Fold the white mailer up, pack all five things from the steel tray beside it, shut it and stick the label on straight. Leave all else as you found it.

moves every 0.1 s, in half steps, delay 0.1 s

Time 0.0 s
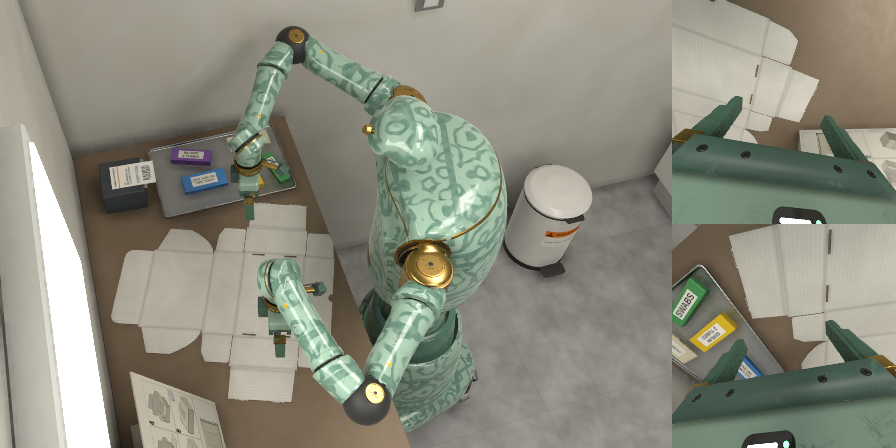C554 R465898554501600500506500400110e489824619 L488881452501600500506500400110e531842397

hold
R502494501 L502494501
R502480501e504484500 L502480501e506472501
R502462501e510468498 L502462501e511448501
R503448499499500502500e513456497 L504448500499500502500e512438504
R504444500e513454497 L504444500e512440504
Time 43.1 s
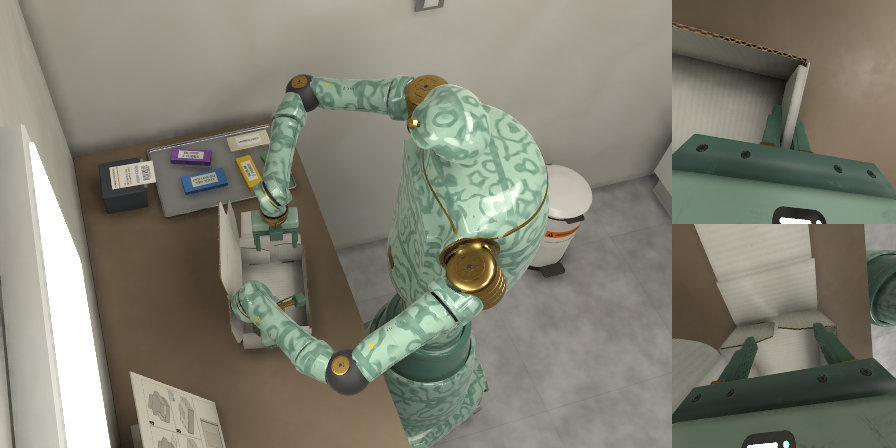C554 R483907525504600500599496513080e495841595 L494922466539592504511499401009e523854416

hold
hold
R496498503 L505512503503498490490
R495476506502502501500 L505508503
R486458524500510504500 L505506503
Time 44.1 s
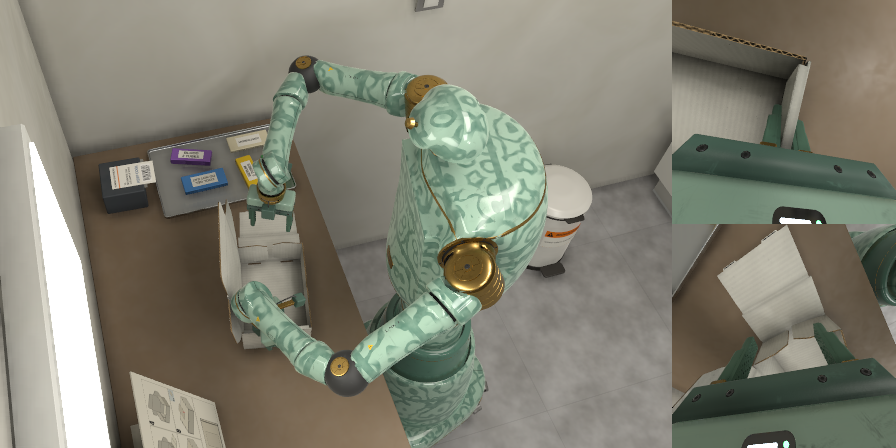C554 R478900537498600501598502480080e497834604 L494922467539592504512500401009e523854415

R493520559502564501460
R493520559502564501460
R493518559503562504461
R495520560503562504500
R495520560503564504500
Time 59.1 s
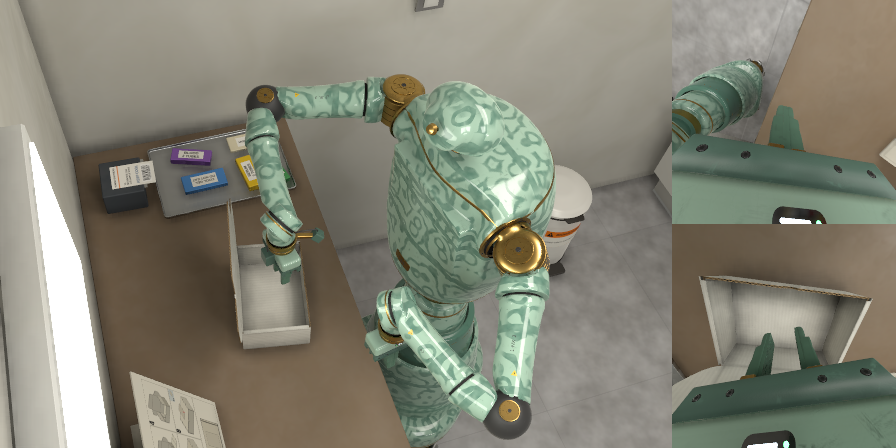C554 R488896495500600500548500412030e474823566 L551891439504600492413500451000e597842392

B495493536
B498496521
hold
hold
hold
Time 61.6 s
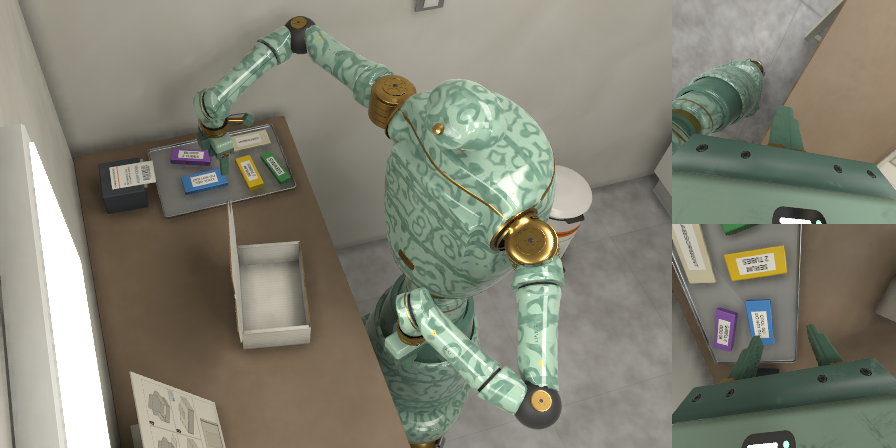C554 R441892580501600500551499414062e493823628 L559891439505600493418500443000e612842397

R425506601
R425506601
R427506598501502503500
R439504581e475498474
R454502560
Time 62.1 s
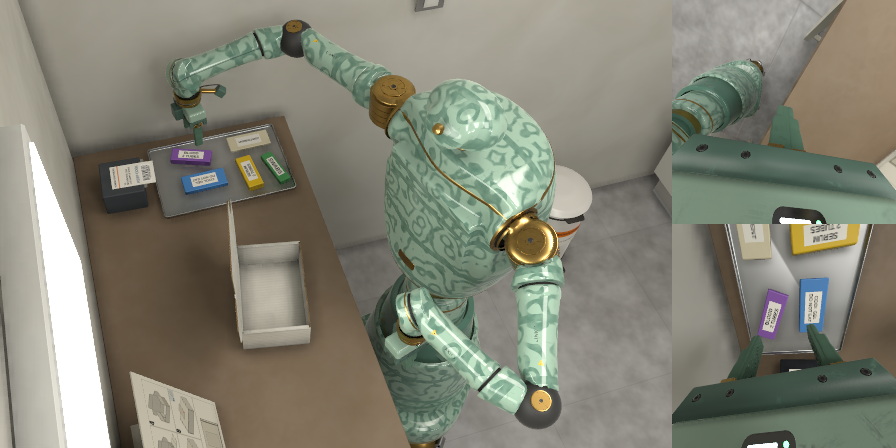C554 R421893606501600499549499413062e490824625 L559891439505600493418500443000e612842397

R474498530
hold
hold
R500500500
hold
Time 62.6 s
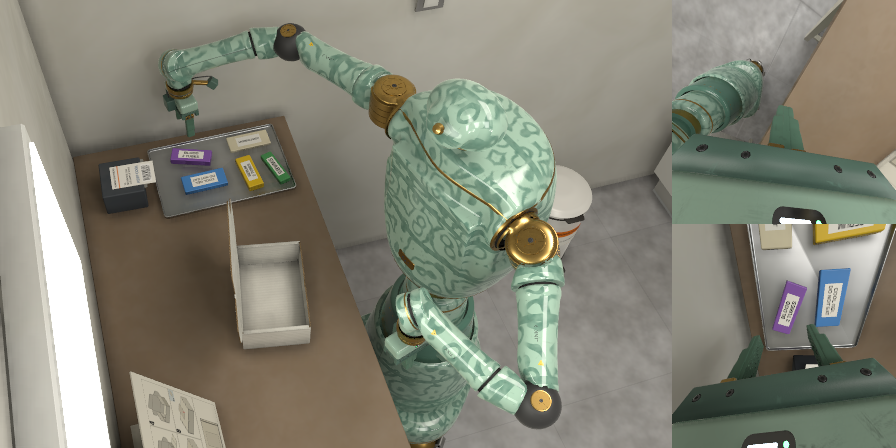C554 R417893611500600500549500413062e487824622 L559891439505600493418500443000e612842397

R500512500500508500500
R502526496500516500500
R503544495500526500500
R504556496500536500500
R504560496500540500500
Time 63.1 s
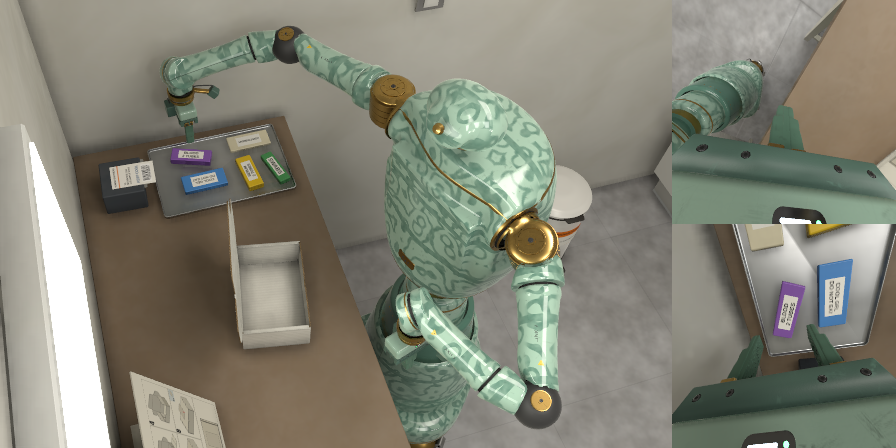C554 R417900610500600500537500407062e486825621 L559891439505600493418500443000e612842397

R505560494500540500500
R505560494500538500500
R504562496499536502500
R502562496499526502500
R503558499500514500500
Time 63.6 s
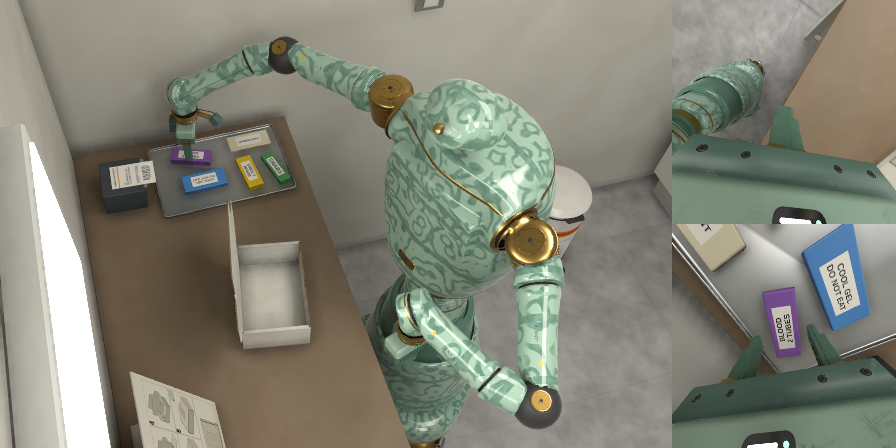C554 R418917609500600500503500400062e484830617 L559891439505600493418500443000e612842397

R501540498
R500518500
R500504500
hold
R500500500
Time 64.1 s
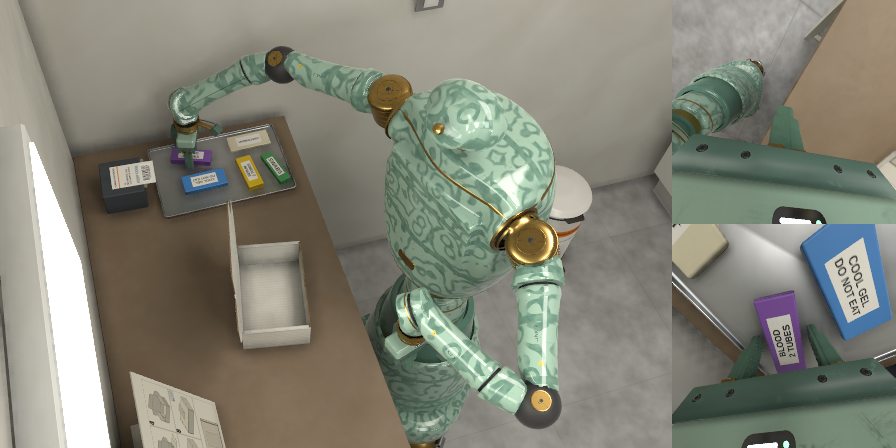C554 R418924609500600500499500400062e482835613 L559891439505600493418500443000e612842397

R500500500500500500477
hold
hold
hold
R502498501500500500494
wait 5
R499498497
hold
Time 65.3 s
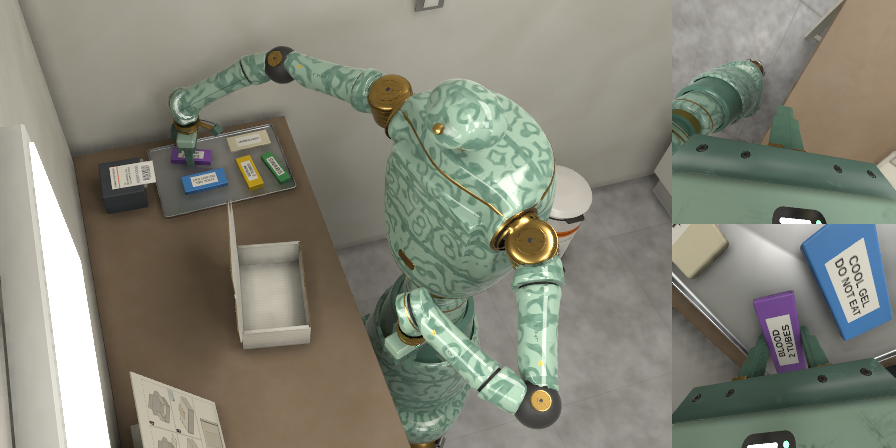C554 R418924609500600500499500400043e482835613 L559891439505600493418500443000e612842397

hold
hold
R502472501e503482513
R502444501e511462523
R502410501
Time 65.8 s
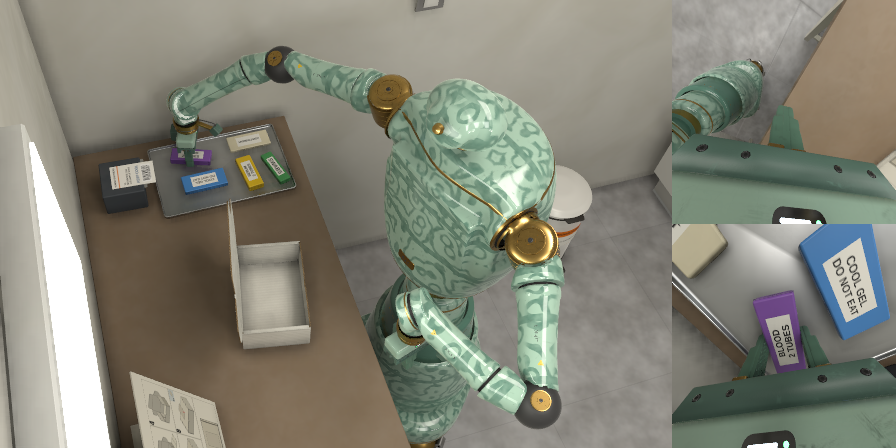C554 R418921609500600500499500400043e483831615 L559891439505600493418500443000e612842397

R506394496
R528410476
R551438452
R573466429500498500500
R587484416
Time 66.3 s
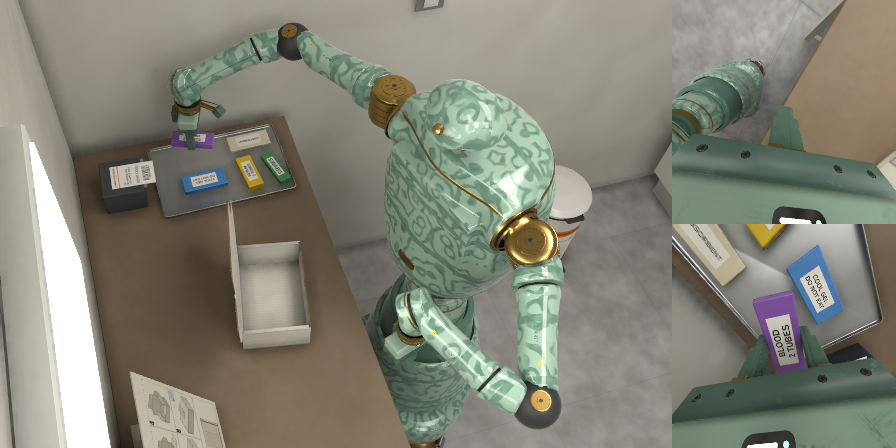C554 R423901604499600500499500400043e490825625 L559891439505600493418500443000e612842397

R594492410499498497500
R592494410499496497500
R592494410499494497500
R592494410499494497500
R590494409498494499500
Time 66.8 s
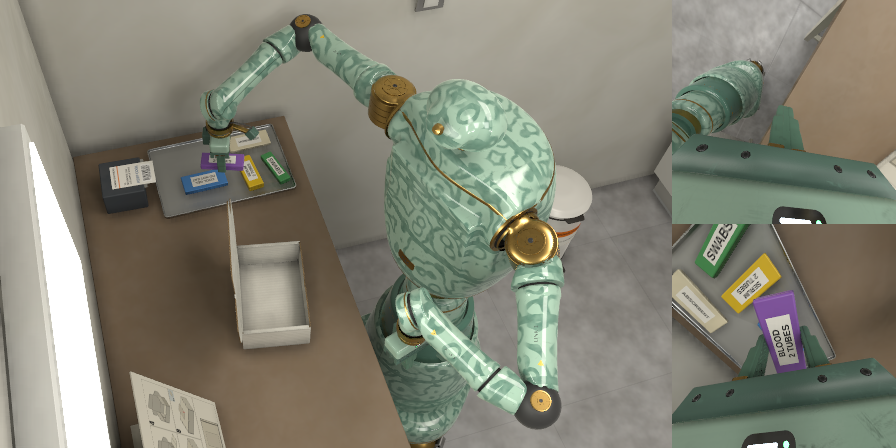C554 R446898582499600501502501400043e496824631 L559891439505600493418500443000e612842397

R589494406498494499500
R587496402499494497500
R582496398499494497500e450492453
R573496394499492497500e441494435
R563494388e433494415
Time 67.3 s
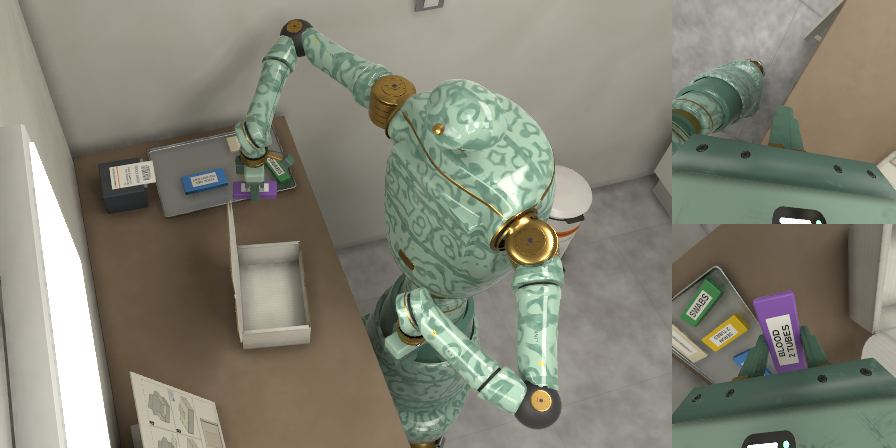C554 R469897558500600500507500400043e490824625 L559891439505600493418500443000e612842397

R552496383498494499500e431496396
R537494376e434490382
R525498374498496499500
R517502377
R513506397
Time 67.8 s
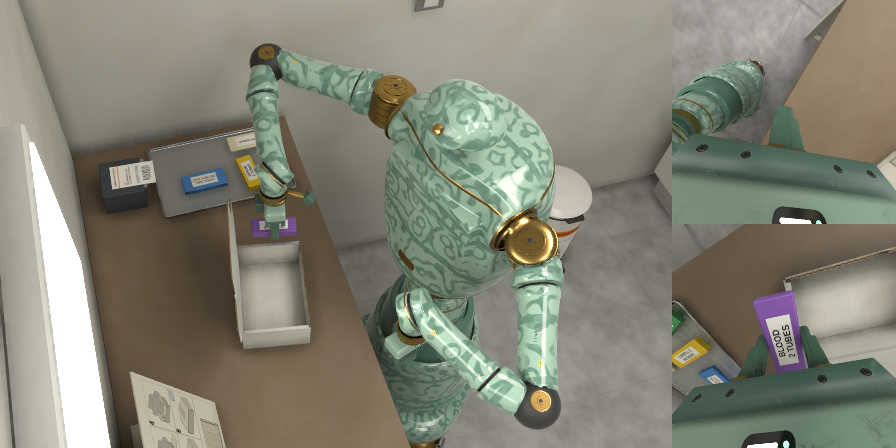C554 R481896528500600500512501401043e473822597 L559891439505600493418500443000e612842397

R510508427
R504506460
hold
hold
R502498501
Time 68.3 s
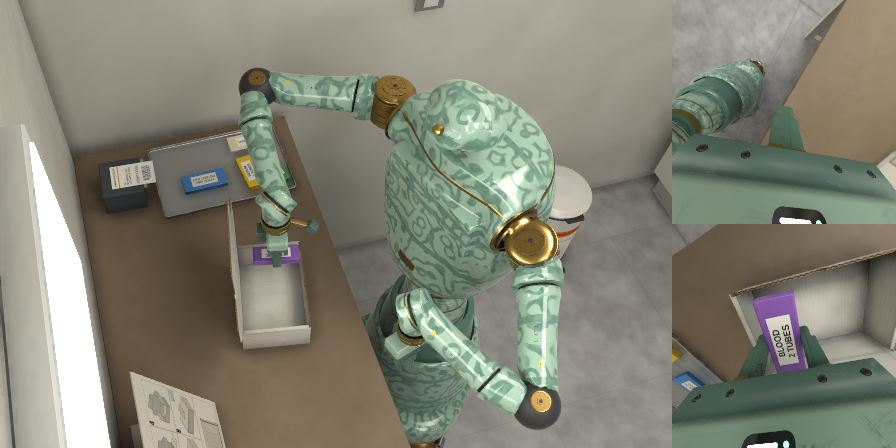C554 R483898511500600500512500401043e470823580 L559891439505600493418500443000e612842397

R500500500
R486504502500498500500
R474512507
R477534506500498500500
R487558504
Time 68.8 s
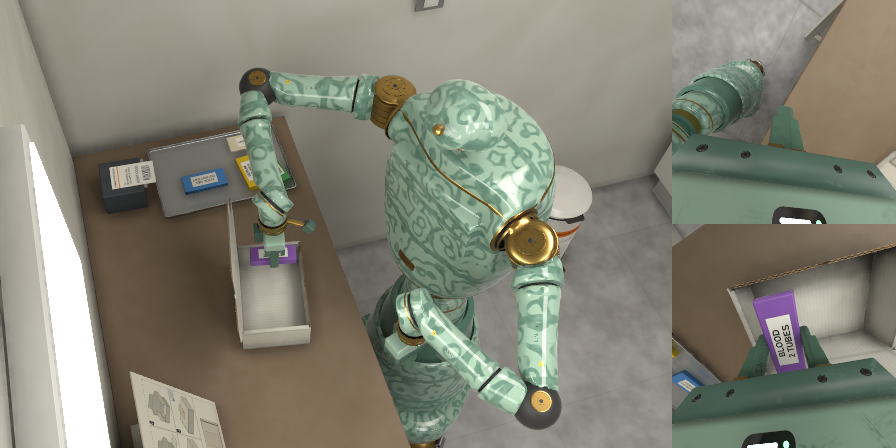C554 R480899512500600500513500401043e470823581 L559891439505600493418500443000e612842397

R495574502
R498576499
R500578500
R500574500
R502552501
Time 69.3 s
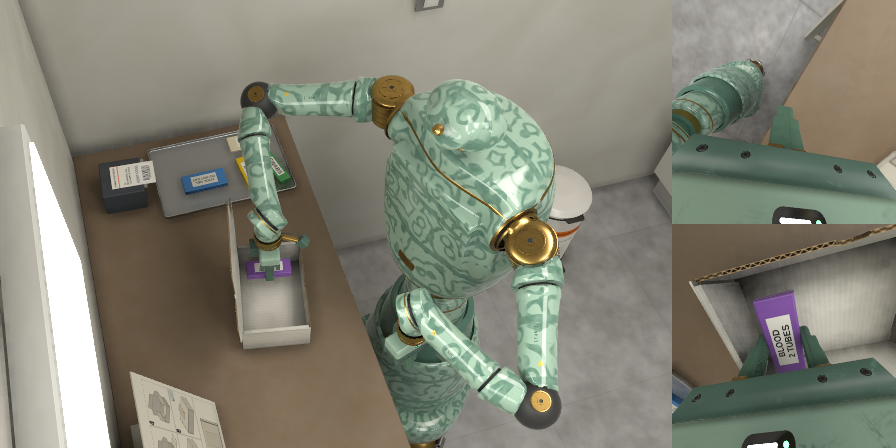C554 R478917512500600500514500401043e470834579 L559891439505600493418500443000e612842397

R502526501
R502508501
hold
hold
R500500500500500500510
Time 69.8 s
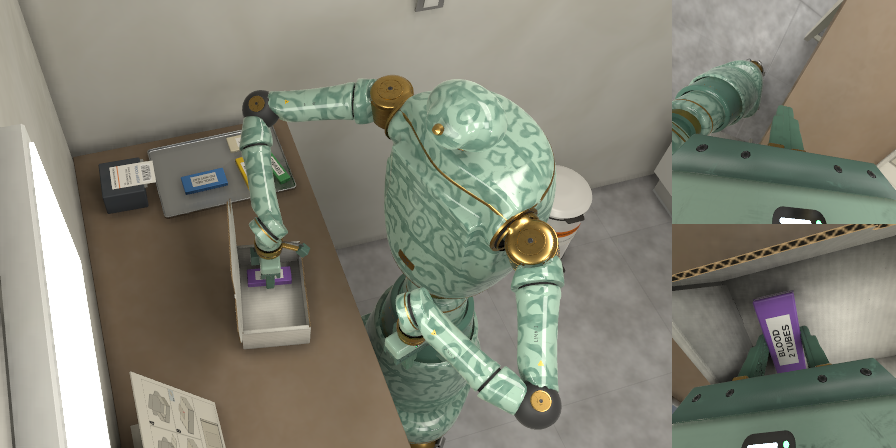C554 R479924512500600500514500401043e471838578 L559891439505600493418500443000e612842397

R500500500500500500509
hold
hold
R502484501
R502458501
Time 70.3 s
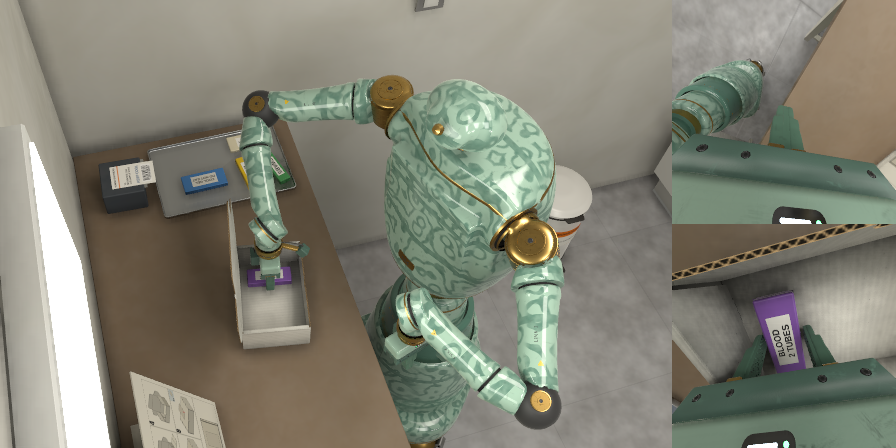C554 R479925512500600500514500401052e471838578 L559891439505600493418500443000e612842397

R504426497
R508396493
R511388501
R512402521
R507432557503490499500
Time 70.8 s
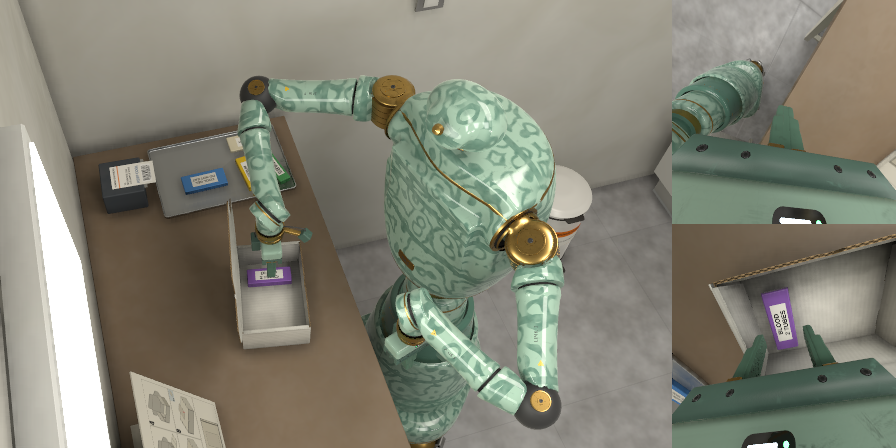C554 R480905512500600499514499401052e470827580 L559891439505600493418500443000e612842397

R496466598503474499500
R484490617500456500510
R480502611500440500500
R481506596503432499500
R481508582504428500500
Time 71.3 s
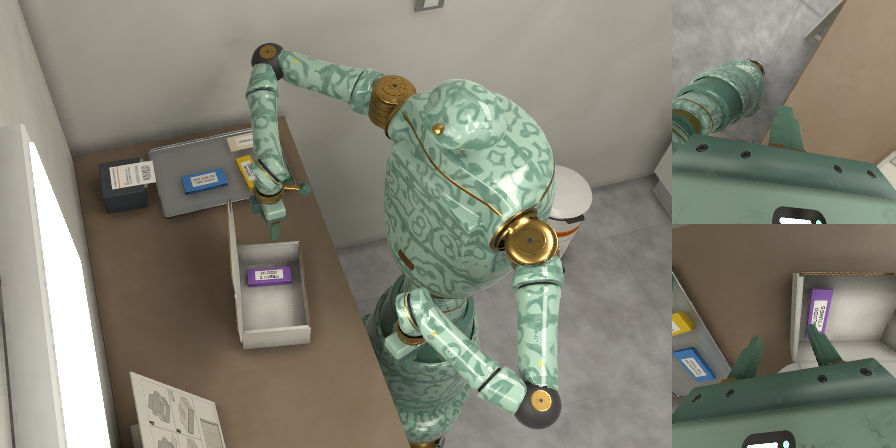C554 R477896534500600499542499409062e476824605 L559891439505600493418500443000e612842397

R480508575502428501500
R479508572502428501500
R480510571502430501500
R480510566502430501500
R479510568502430501500
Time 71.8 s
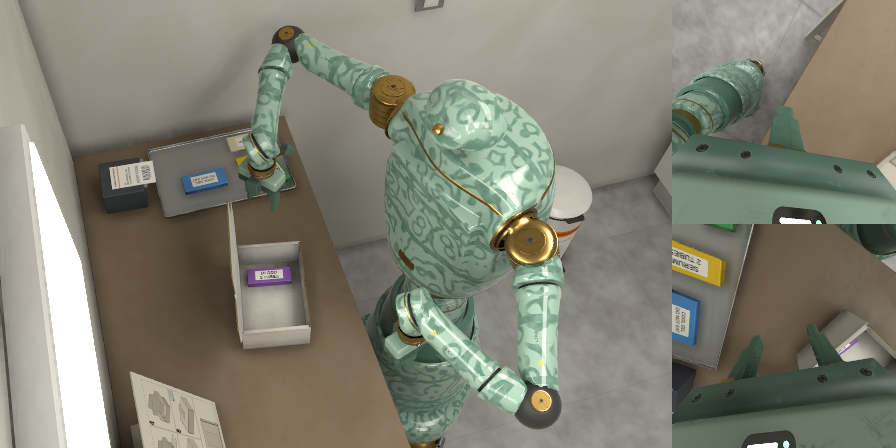C554 R472898554500600499588500453062e488825622 L559891439505600493418500443000e612842397

R480510571502430501500
R478512576502430501500
R475512581502428501500
R471514593502434501500
R468516609502442501500
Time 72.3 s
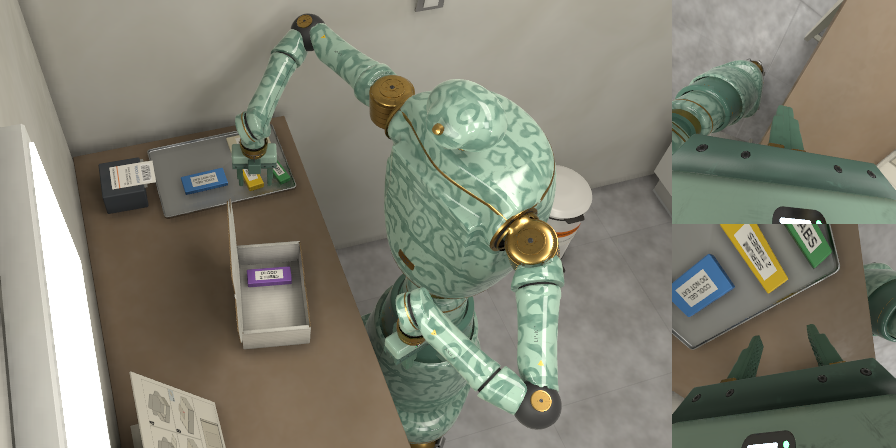C554 R466901572500600500599500514062e499825633 L559891439505600493418500443000e612842397

R469516607502458501500e551500532 Le500498500
R474512588
R484506555499494502500
R495504524
hold
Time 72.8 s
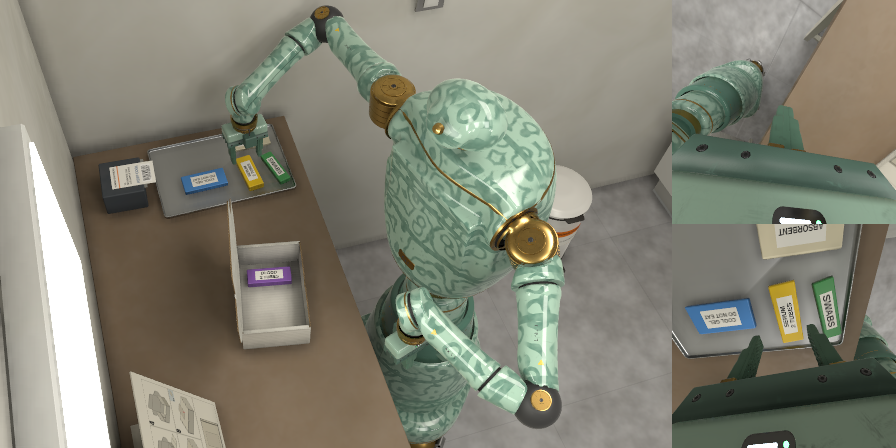C554 R458904595500600500590500543062e509824640 L559891439505600493418500443000e612842397

hold
hold
R503512499
R504530500
R507548499500502500500
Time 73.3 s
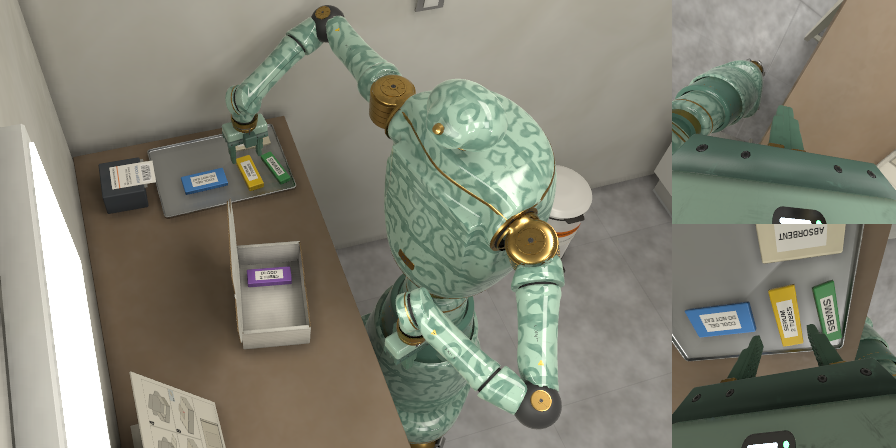C554 R459906596500600500590500543062e509824641 L559891439505600493418500443000e612842397

R509560500
R509568500
R504566500
R503546499
R500522500
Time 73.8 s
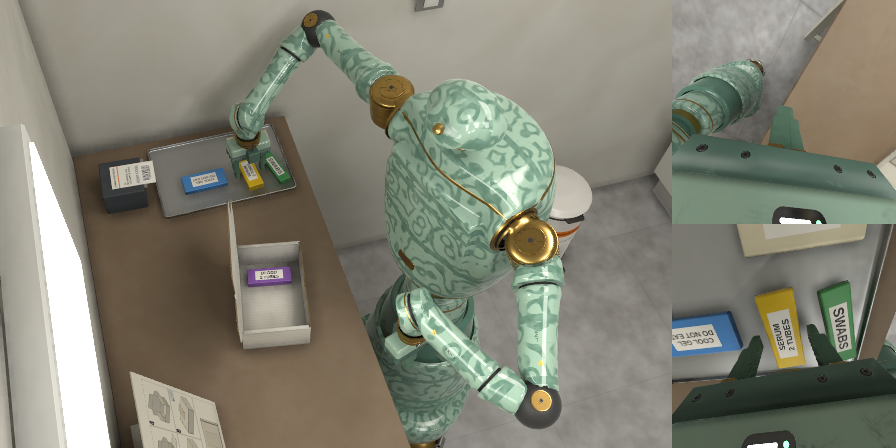C554 R460923596500600500590500543062e504825637 L559891439505600493418500443000e612842397

hold
hold
R500498500500500500477
hold
hold
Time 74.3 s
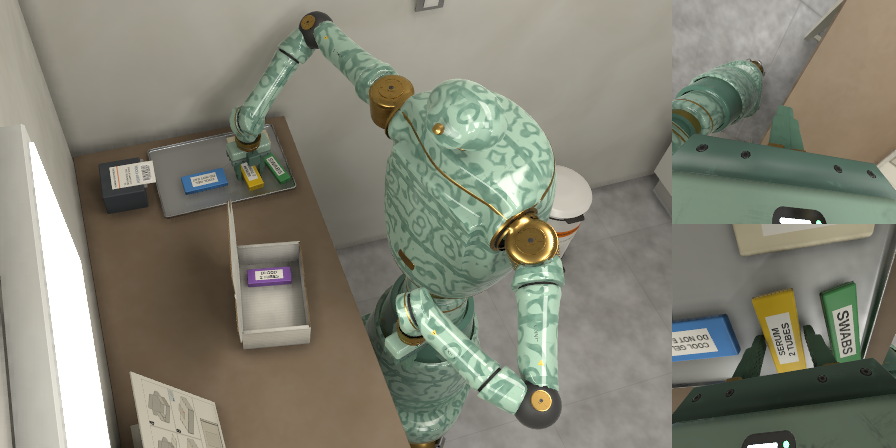C554 R460924596500600500591500543044e503826636 L559891439505600493418500443000e612842397

hold
hold
R502500501500500500494
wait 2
R500472500
R503446495
R512428472
R521426444500502500500
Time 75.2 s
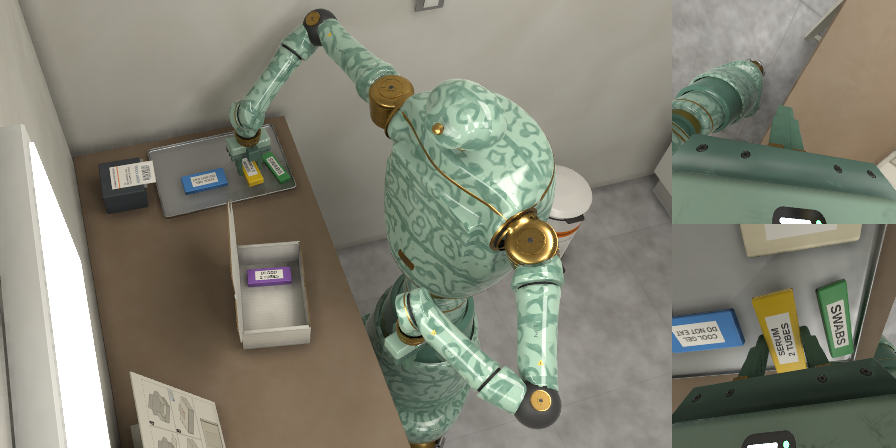C554 R461917595500600500591500542043e505825638 L559891439505600493418500443000e612842397

R530438412501510498500
R537452391501520498500
R537460380500536500500
R537462380498552499500
R537464386498564499500
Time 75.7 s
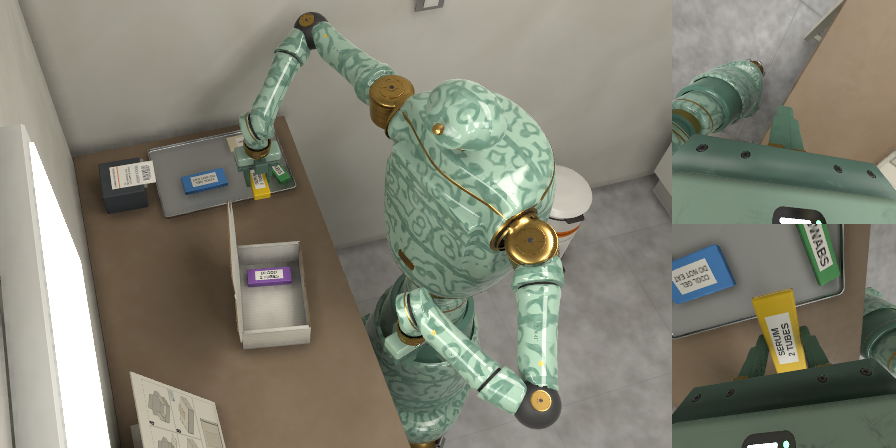C554 R469903570499600500597501524043e500825634 L559891439505600493418500443000e612842397

R534468392498568499500e429496431
R529476398498570499500e432490426
R522480406498570499500e440494423
R520486410498572499500e445494421
R519492409498572499500
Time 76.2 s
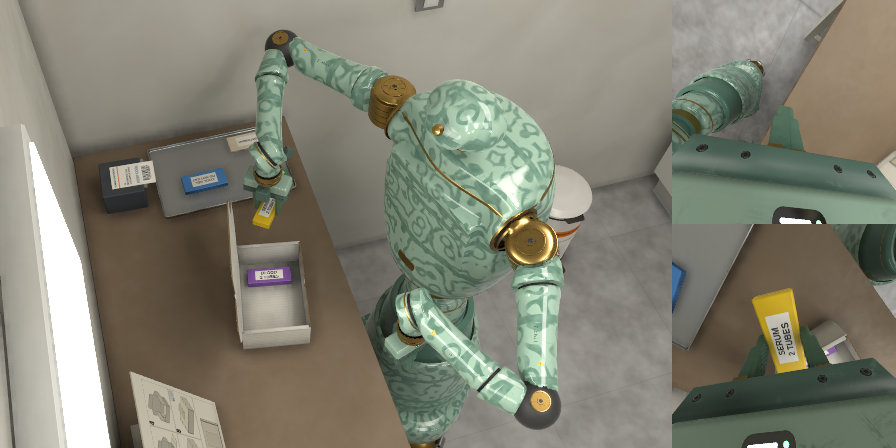C554 R477896541500600501591501457043e480824611 L559891439505600493418500443000e612842397

R516496410498572499500
R518496406496570498500
R518496402496572498500
R517496394498570499500
R513498384497566501500
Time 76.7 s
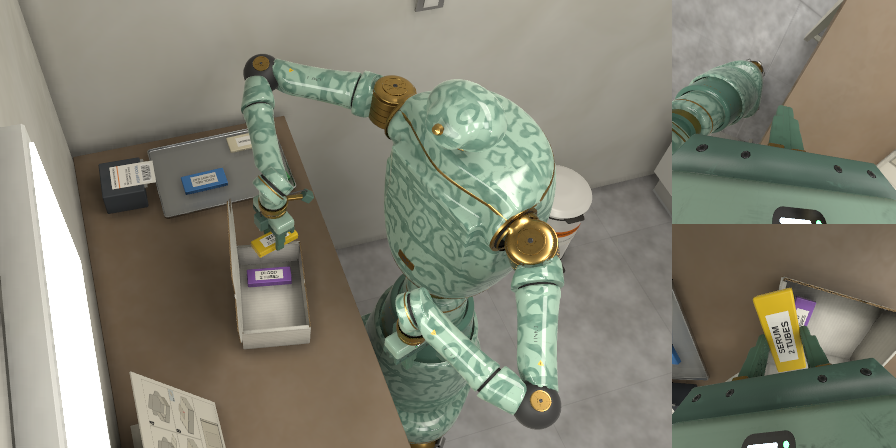C554 R482896519501600501552500415043e472822591 L559891439505600493418500443000e612842397

R512498374497558501500
R513500370498544499500
R513504375497528501500
R512508396497516501500
R508508426
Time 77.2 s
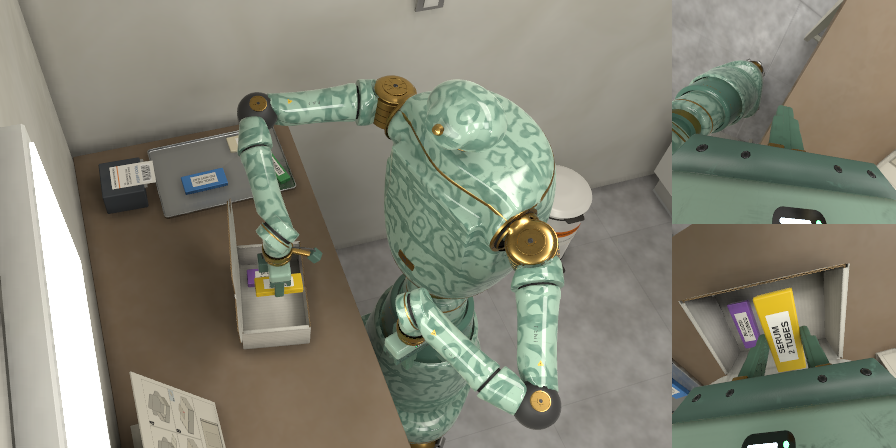C554 R486896487500600501515501401043e471820558 L559891439505600493418500443000e612842397

R504504462
hold
hold
hold
hold
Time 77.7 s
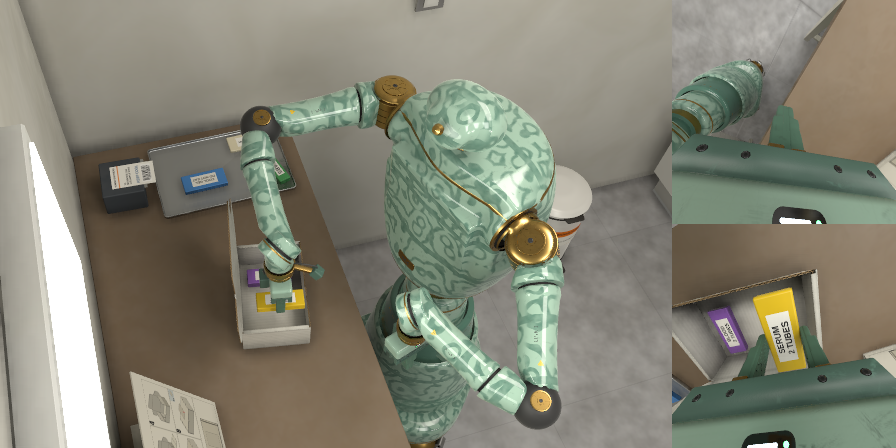C554 R486897480500600500514500401043e473822548 L559891439505600493418500443000e612842397

hold
R489510499
R479524496
R481544497500502500500
R488558496
R495568497
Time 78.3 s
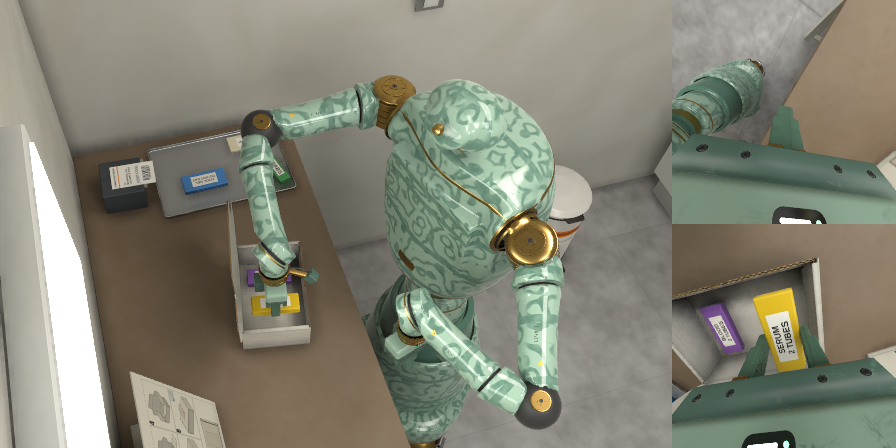C554 R483902480500600500513500401043e473825548 L559891439505600493418500443000e612842397

R498572499
R499572502
R501568503
R502548501
R502526501
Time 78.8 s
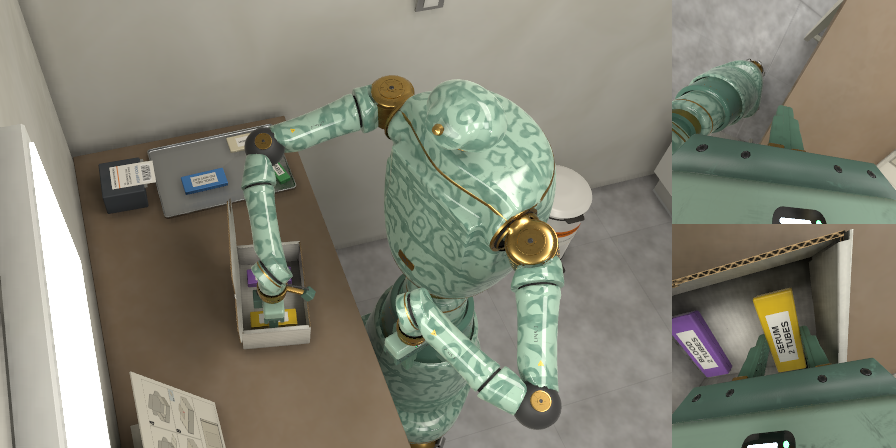C554 R483921479500600500513500401043e475837546 L559891439505600493418500443000e612842397

R500508500
hold
hold
R500500500500500500500
hold
hold
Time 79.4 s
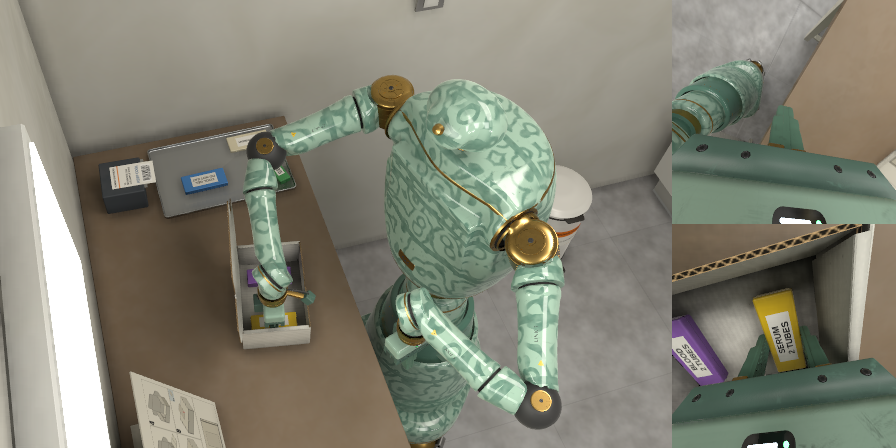C554 R483923479500600500513500401043e476839545 L559891439505600493418500443000e612842397

hold
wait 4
R500498500500500500510
R500500500500500500509
hold
R502484501
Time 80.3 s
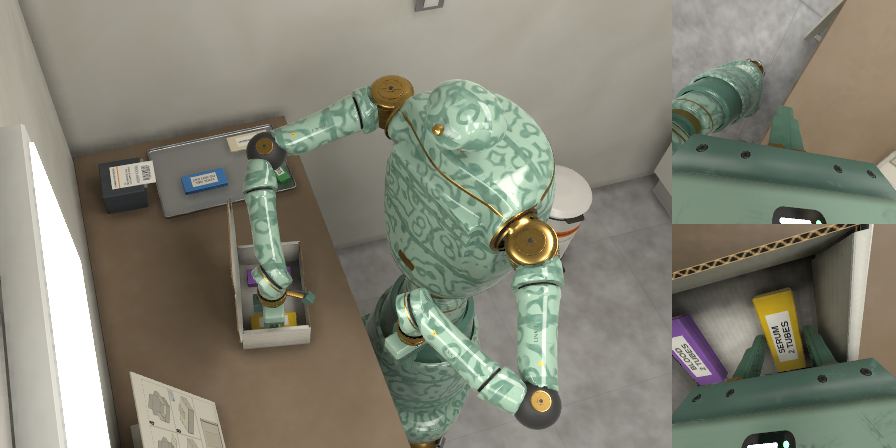C554 R483924479500600501513501401052e476839545 L559891439505600493418500443000e612842397

R502462501
R504428504
R505398512
R510390530
R512404553500500500500
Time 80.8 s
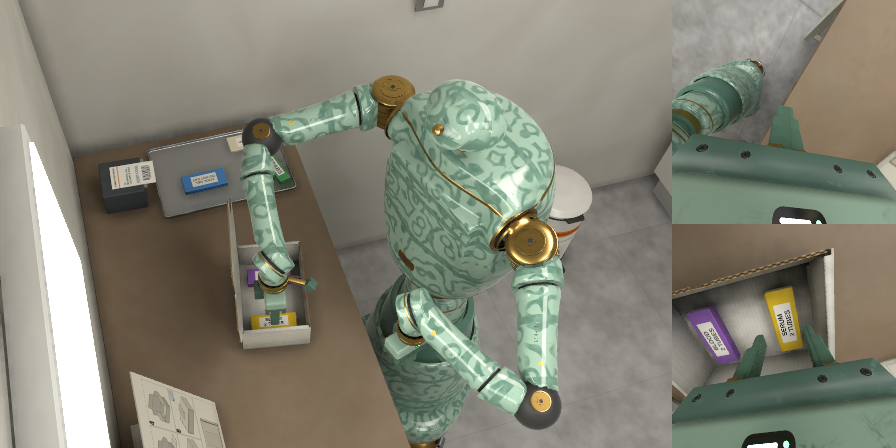C554 R483907481500600500513500401052e473830548 L559891439505600493418500443000e612842397

R512438584500502500500
R509472612501506498500
R505494628501512498500
R504500631501522498500
R504500631503532499500
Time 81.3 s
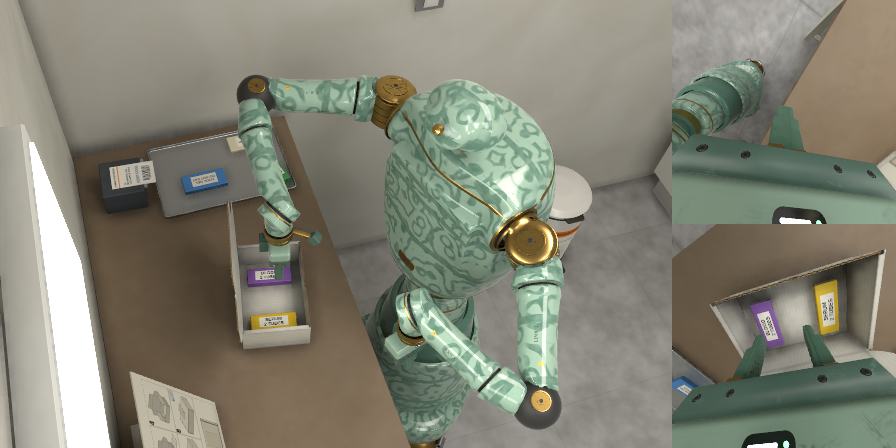C554 R485896506500600499507499400052e469820571 L559891439505600493418500443000e612842397

R504500631503538499500
R501504632501546498500
R498508633501552498500
R497514632503554499500
R495518631503556499500
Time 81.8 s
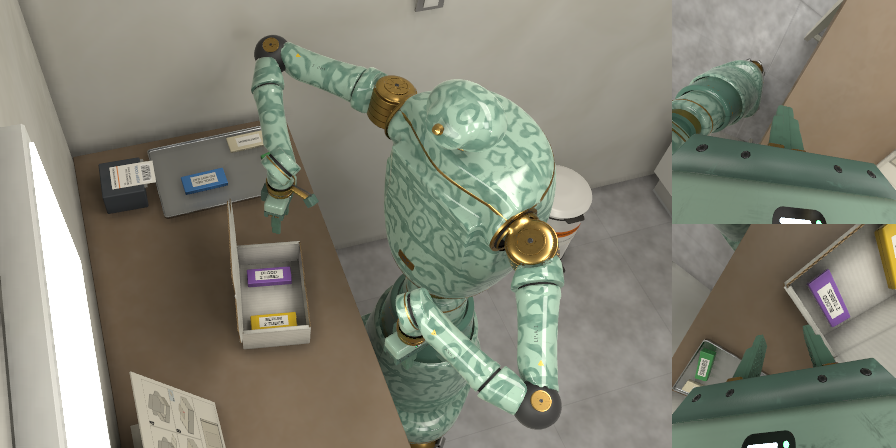C554 R484897540500600499468499405052e477820606 L559891439505600493418500443000e612842397

R493522631503556499500
R493526631501554498500
R493530631502548501500
R492530628502542501500
R491530630502532501500e620518560
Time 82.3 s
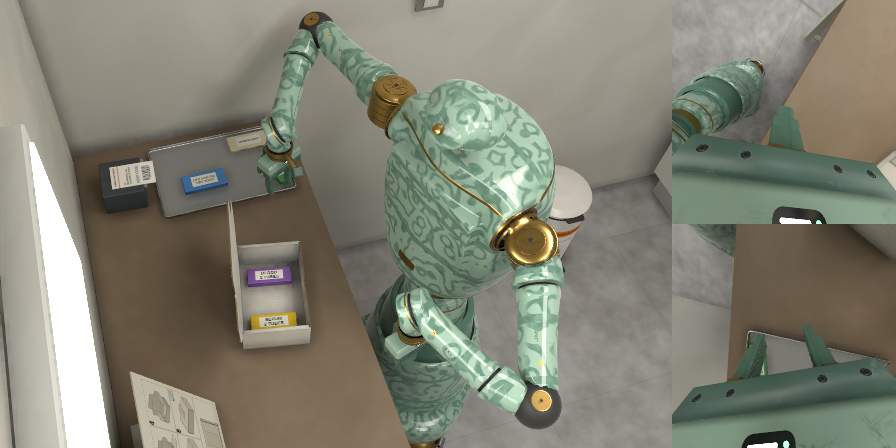C554 R482903573500600499429499429052e503826636 L559891439505600493418500443000e612842397

R489530629502522501500e609518546
R490528614502512501500e589516529
R492520588
R496512554
R497504523
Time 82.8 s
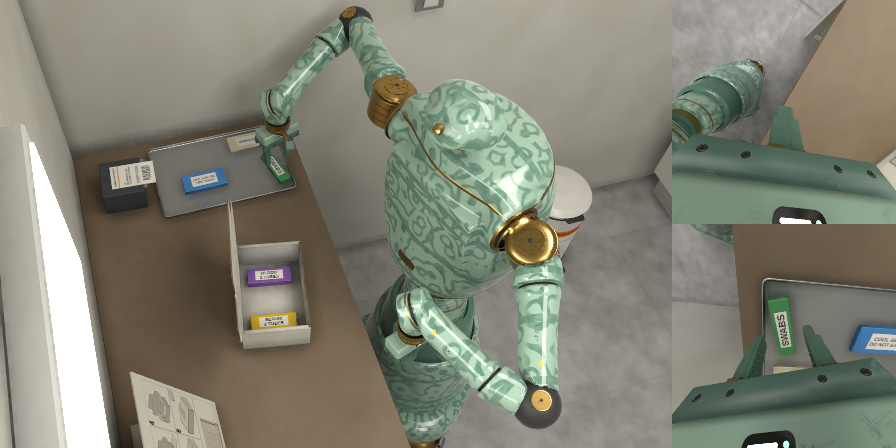C554 R479910600500600499420499440052e527830647 L559891439505600493418500443000e612842397

hold
R500500500501502498500
hold
R502500501500500500500
hold
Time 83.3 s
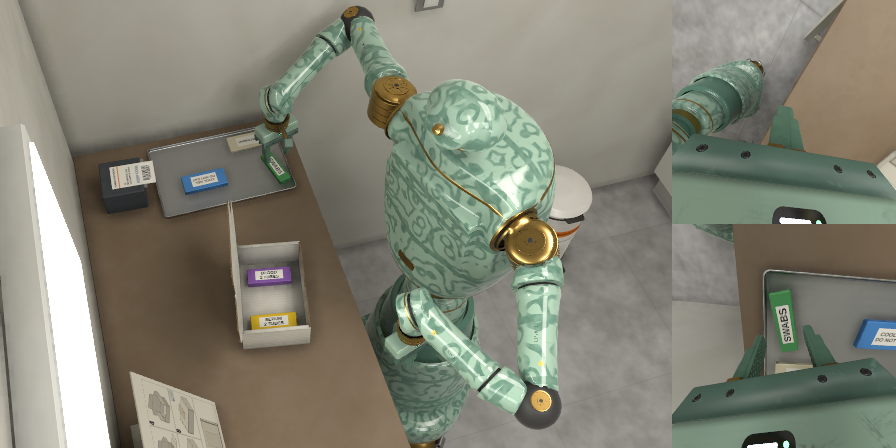C554 R479910602500600500420500440052e528829648 L559891439505600493418500443000e612842397

hold
R497514501500504500500
R494534504500508500500
R493550505500508500500
R496556504500506500500
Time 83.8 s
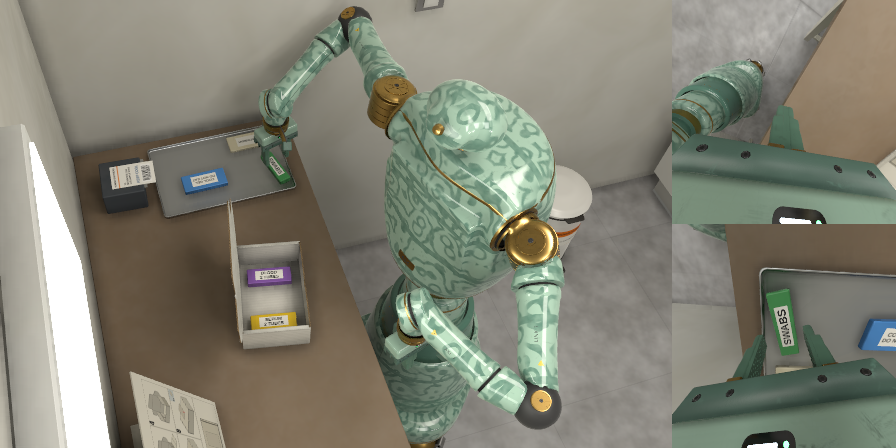C554 R478915602500600500418500443052e527829647 L559891439505600493418500443000e612842397

R499544502e469494491
R500524500e479490494
R500508500e488492496
hold
hold
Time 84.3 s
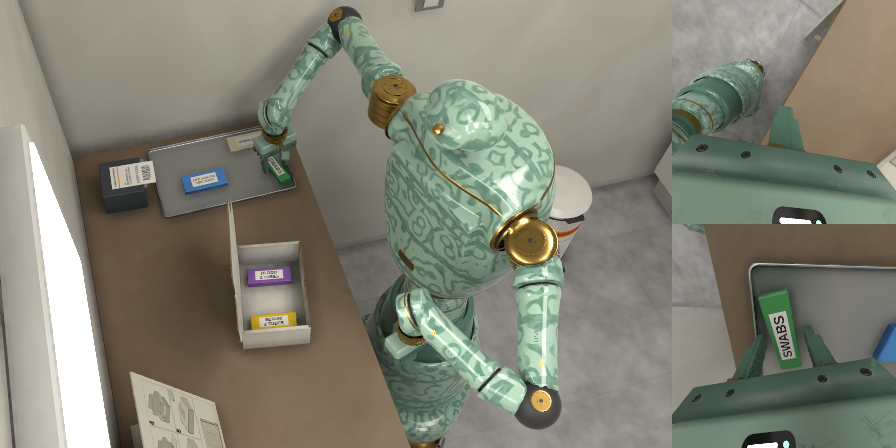C554 R478923603500600500417500445052e521828645 L559891439505600493418500443000e612842397

R500500500500500500477
hold
hold
hold
R500500500500500500494
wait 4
R502500501
R502502501
hold
hold
R502476501
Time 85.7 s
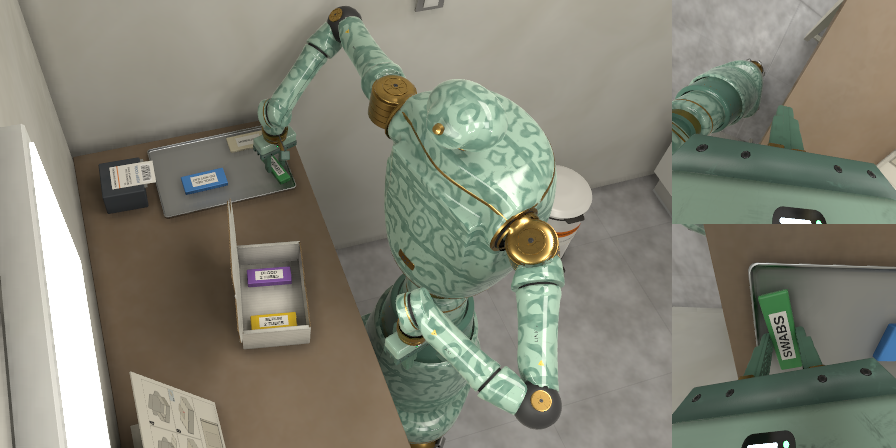C554 R478923603500600500417500445033e520828645 L559891439505600493418500443000e612842397

R502448496
R505430471
R509430442500498500500
R512444410500492500500e460498487
R515458385500484500500e427502472
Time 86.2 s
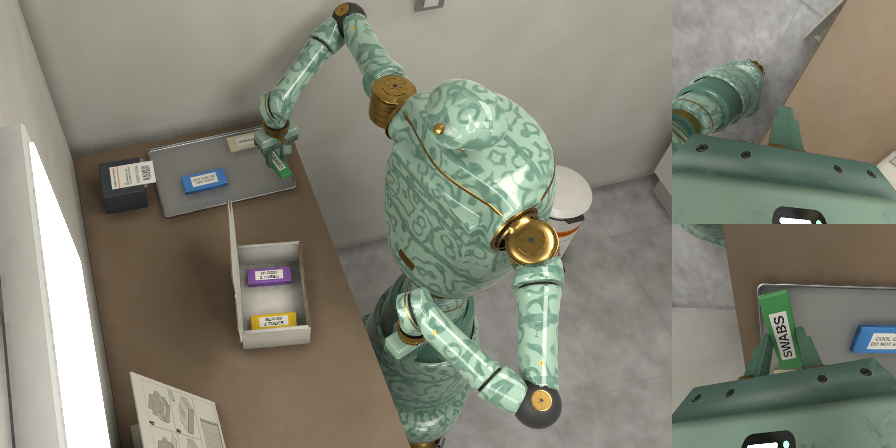C554 R479909595500600500417500444033e523826646 L559891439505600493418500443000e612842397

R513466375500470500500
R510468373500458500500
R511470371500448500500
R511470371498442499500
R512470374498436499500
